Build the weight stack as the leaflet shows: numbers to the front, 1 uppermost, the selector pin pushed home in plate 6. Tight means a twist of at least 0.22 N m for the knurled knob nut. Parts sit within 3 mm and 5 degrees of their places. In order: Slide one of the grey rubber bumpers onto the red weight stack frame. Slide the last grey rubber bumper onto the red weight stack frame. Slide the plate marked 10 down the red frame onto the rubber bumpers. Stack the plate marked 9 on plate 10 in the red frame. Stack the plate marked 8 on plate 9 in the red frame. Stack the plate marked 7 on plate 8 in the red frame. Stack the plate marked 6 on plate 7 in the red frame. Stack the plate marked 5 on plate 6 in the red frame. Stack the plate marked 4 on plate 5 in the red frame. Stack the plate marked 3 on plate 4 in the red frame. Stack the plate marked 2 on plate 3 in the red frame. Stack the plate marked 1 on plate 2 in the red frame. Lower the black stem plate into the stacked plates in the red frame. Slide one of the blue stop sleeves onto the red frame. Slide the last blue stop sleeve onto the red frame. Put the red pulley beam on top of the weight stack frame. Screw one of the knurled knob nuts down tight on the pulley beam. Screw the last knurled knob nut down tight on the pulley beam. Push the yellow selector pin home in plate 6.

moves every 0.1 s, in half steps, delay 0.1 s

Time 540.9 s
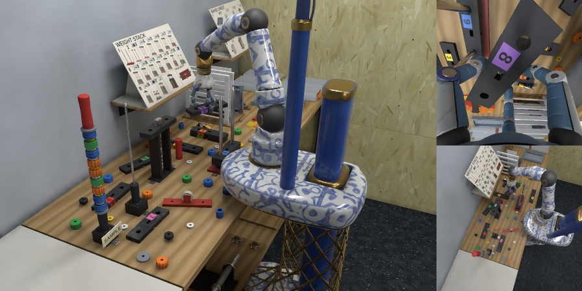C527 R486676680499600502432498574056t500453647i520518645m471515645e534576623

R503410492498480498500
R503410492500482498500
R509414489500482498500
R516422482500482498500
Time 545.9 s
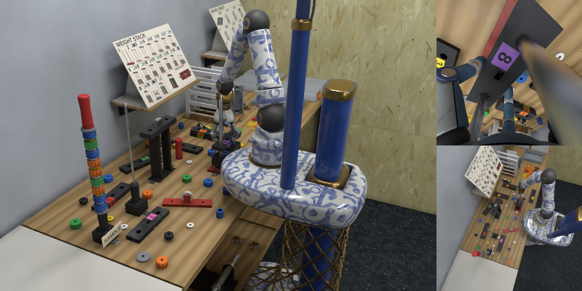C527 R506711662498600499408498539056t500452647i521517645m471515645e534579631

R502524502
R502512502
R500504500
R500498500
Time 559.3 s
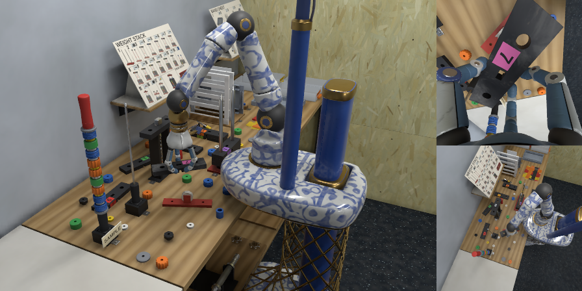C527 R470689570500600500521500402049t500454647i516519643m480518644e524573602

R558412573502566498500
R552410576502566500500
R547410584500568500500
R544410589502568500500
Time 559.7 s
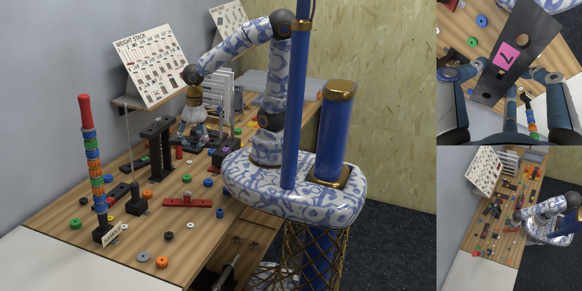C527 R482672586500600501472501404049t500454647i516518643m480518644e554570579

R540408595502568498500
R539408597502570498500i492475491m506484495e514508479
R537412599504570498500e504502498
R537416601504570498500e497498510
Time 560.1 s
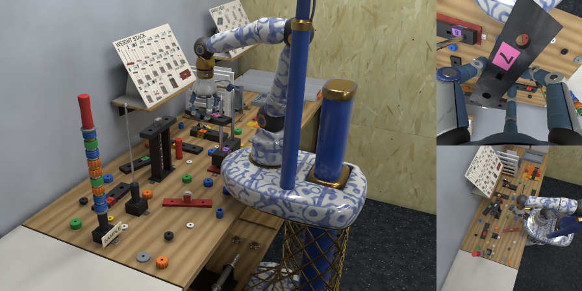C527 R491654605500600500430500429049t500454647i516518644m480518644e562573569

R537426603504570498500
R536438607504570498500
R536456611504568498500
R534472612504568500500m505483495
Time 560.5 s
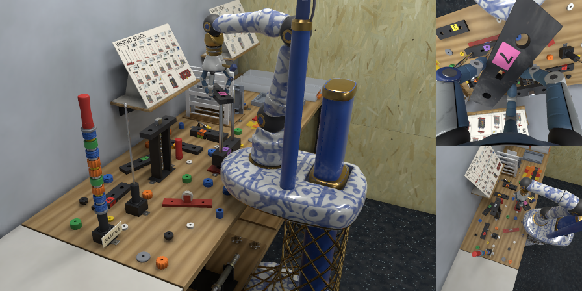C527 R497641623501600501406501466049t500454647i516518644m480518644e560572572

R528494606504564500500
R525508599502558498500
R521518585502548498500
R516524570504540498500i493474491m504484495
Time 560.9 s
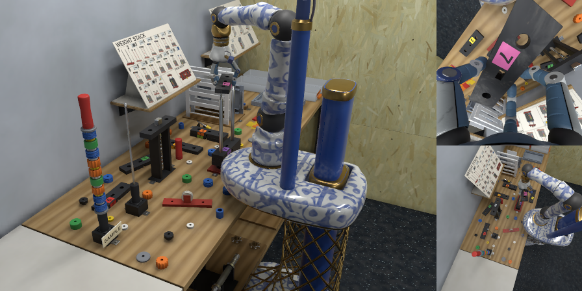C527 R505639648501600501402501518049t500453647i516518644m480518644e552570581

R512522552504530500500
R508516537502520500500
R504508521502510498500
R501502508502504498500
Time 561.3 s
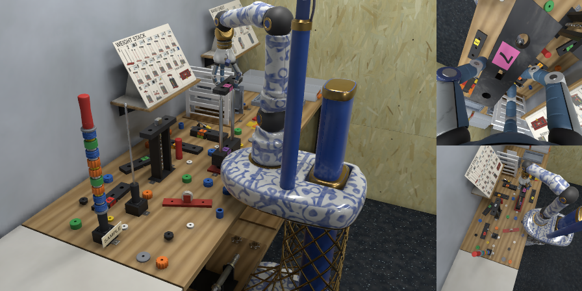C527 R507645660501600502408501540049t500453647i516518644m480518644e549569590

R502498500
hold
hold
hold
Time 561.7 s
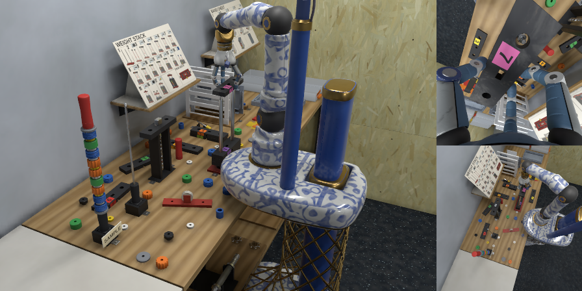C527 R508647661502600503409500541049t500453647i516518644m480518644e549569590

Ri494474490m503483495
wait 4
R500492500500502500500
R498496502
R498502504500502500500
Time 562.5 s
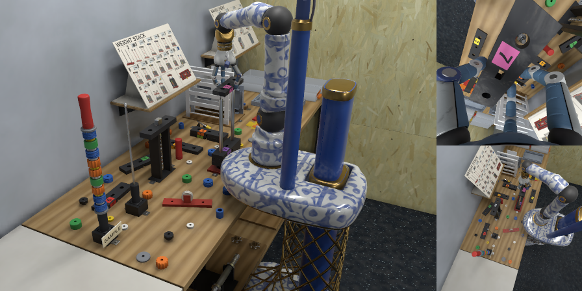C527 R508647661501600503409500542049t500453647i516517644m479517644e549569590

R496508504500502500500
R498512502
R498516502502500500500i494475491m502483495
R500518500
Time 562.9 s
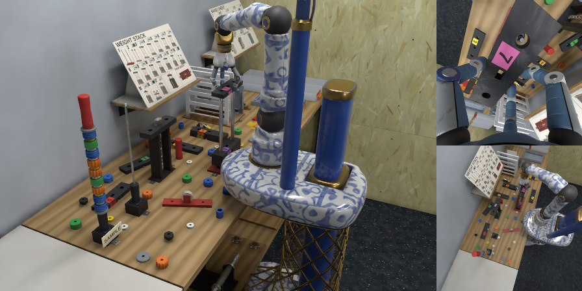C527 R507650662501600503410499543049t500453647i516517644m479517644e548569592

R500516500
R500512498
R500508498
R500504500
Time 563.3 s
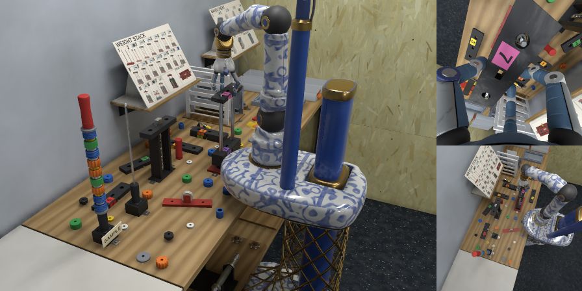C527 R507655662500600504410499543049t500453647i516517644m479517644e548569593

R500500500
hold
hold
R502492498m501482495
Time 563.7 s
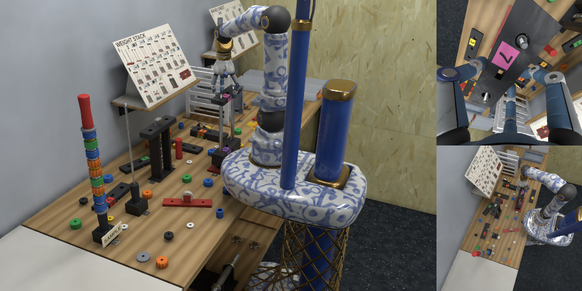C527 R507657662500600504410499543049t500453647i516517644m479517644e548569593

hold
R502494500
R500502500498502500500
R500514500
R502528500496500502500
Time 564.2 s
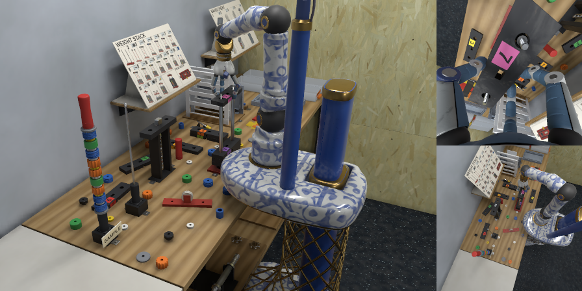C527 R507658662500600503410499543049t500453647i516517644m479517644e548569594

R502542500
R502556500496500502500t500533490i494476492
R502568500
R502574500
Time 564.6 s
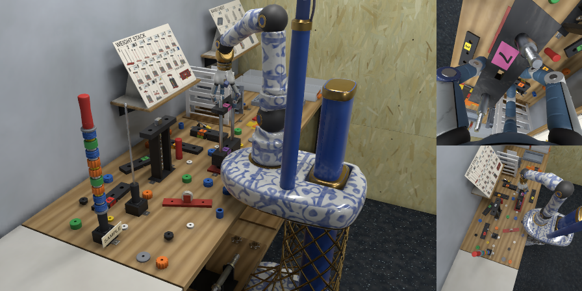C527 R507670662498600500410498543049t500452647i516517644m479517644e546569599

R502578500
R500576500m500482496
R500576500
R502576500500500500500
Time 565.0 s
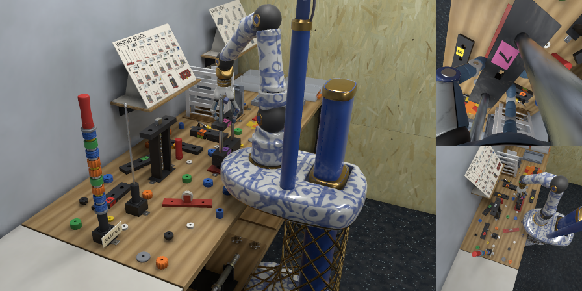C527 R507687662499600500410499543049t500452647i516517644m479516644e542570609

R502574500e481520564
R502570500e481524562
R500564500
R500554500
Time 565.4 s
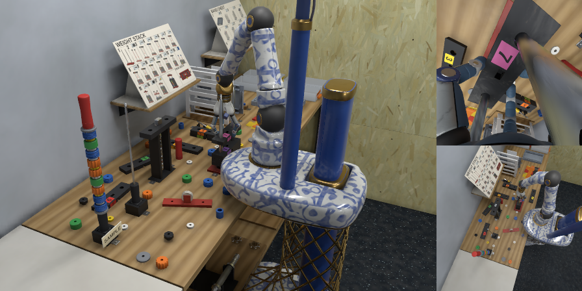C527 R507704662498600500410499543049t500452647i516517644m479516644e538574622

R500544502
R502528502
R502522502
R502512502
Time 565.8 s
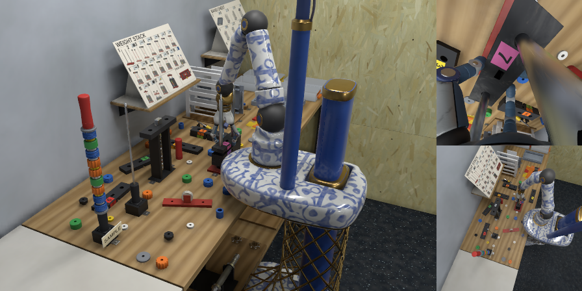C527 R507713662498600500410499543050t500452647i516516644m478516644e533579631

R500504500
R500500500
hold
hold
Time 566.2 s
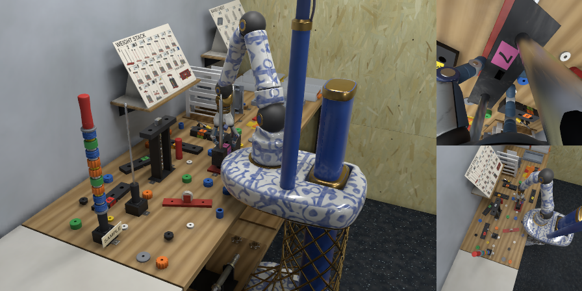C527 R507715662499600500410499543050t500452647i517516644m479516643e532580632

R502504500t500517497i496489496m502494499
Rt500499500i500499500m501500500
Ri501500500m499500500
Rt500499500i502500500m497500500
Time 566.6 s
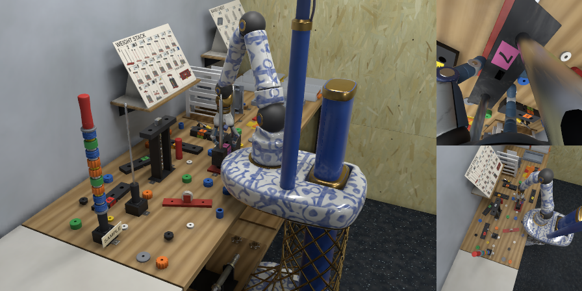C527 R507715662499600500410499543052t500450647i517518645m479517643e532580632

Rt500499500i502500500
Rt500498500i503501500m496500500
Rt500492500i515505501m484506502
Rt500492500i525510501m477509502
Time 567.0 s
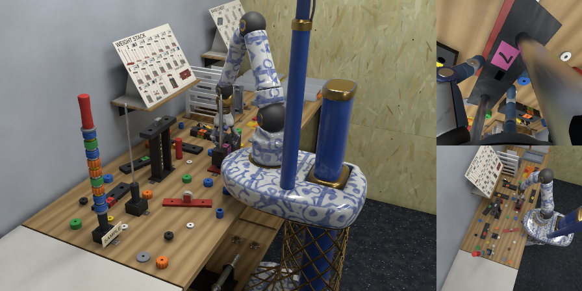C527 R507715662499600500410499543057t500448647i520519645m476518644e532580633

Rt500496500i523507501m481507502
Rt500501500i513503501m492503501
Rt500504500
Rt500505500
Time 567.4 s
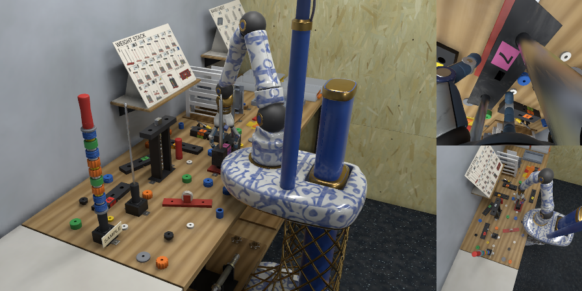C527 R507715662499600500410499543090t500443647i543526646m456525646e532580633

Rt500505500i500499500
Rt500504500
Rt500503500
R500496500t500495500i506503500m494504500
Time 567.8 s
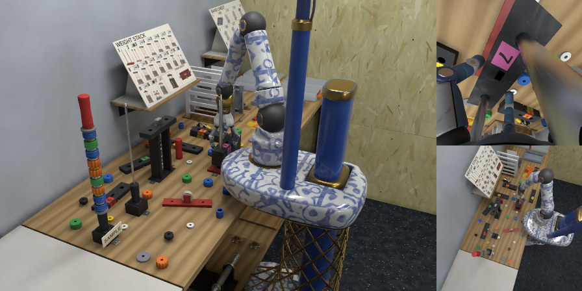C527 R507715662499600500410499543086t500448647i544525647m456525646e532580633

R500492500t500488500i511506500m489506500
R502478500t500484500i514508500m486508500
R502460498i510506500
R502436498
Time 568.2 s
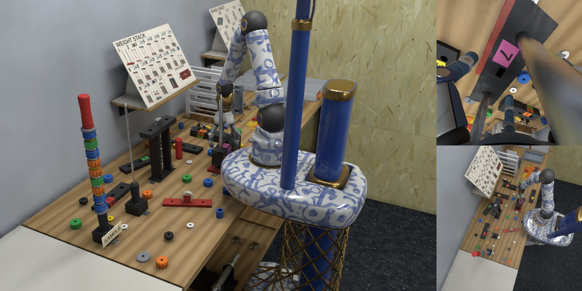C527 R507712662499600500410499543113t500435647i556532647m445532647e533579631

R502410498
R504388498
R502374498
R502366498
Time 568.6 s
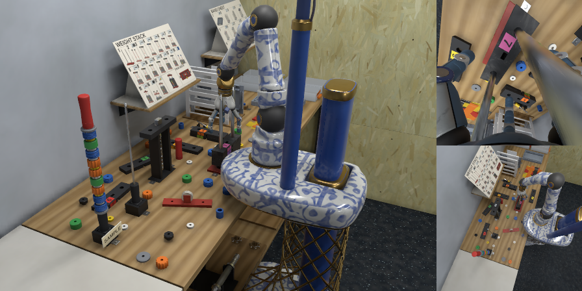C527 R508692662498600501410498543120t500432647i559534647m442534647e540572616

R502364498
R495372489
R484386478
R466412458
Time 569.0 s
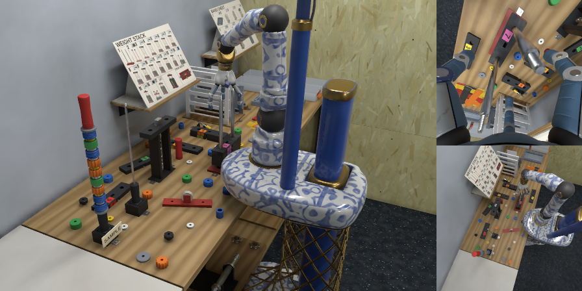C527 R507665661498600501410498543120t500432647i559534647m442534647e546569597

R447440434
R429464414498498498500
R420480403
R413490400
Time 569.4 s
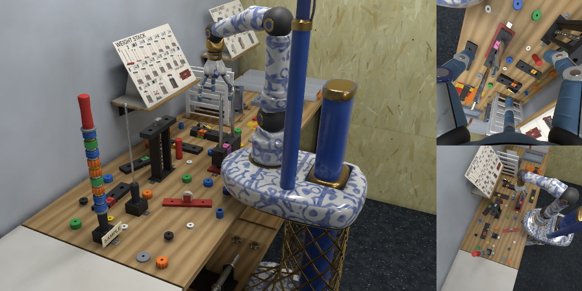C527 R495653646499600501409499542120t500432647i559534647m441534647e549569588

R406498405
R396508418498498502500
R389518435
R381528448
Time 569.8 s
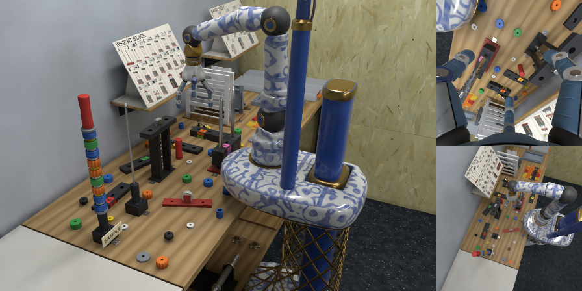C527 R475653627500600501409500542120t500432647i559534647m441534647e547569590

R374534458
R370538461
R369540463e392544583
R373542466e388556564
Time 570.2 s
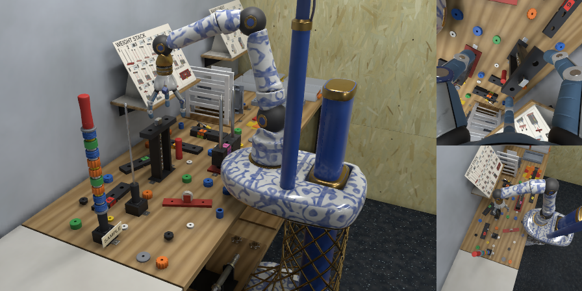C527 R452659620501600500409501541120t500432647i559534647m441534647e529572608

R375546464
R383556463
R398572460
R412590458
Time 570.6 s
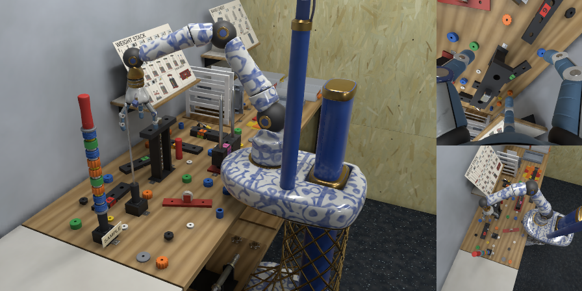C527 R424671611501600500409501541120t500432647i559534647m441534647e505586618

R425604455
R435614454
R437618453500498502500
R439618455
